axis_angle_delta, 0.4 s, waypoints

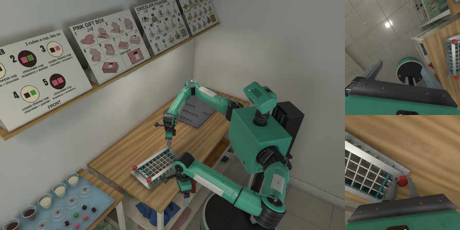R 500 -327 92, 0 0 -100, -30 -95 0, 29. L 587 274 320, 0 0 -100, 0 -100 0, 110. Base. Camera 841 994 1329, -21 -78 -59, -97 25 2

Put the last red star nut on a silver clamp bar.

right position: 0.0 0.1 -1.0; rotation: 0.59 -0.80 0.08 0.1; gripper: 0.0
left position: 0.0 0.0 0.0
base: 0.0 0.0 0.0
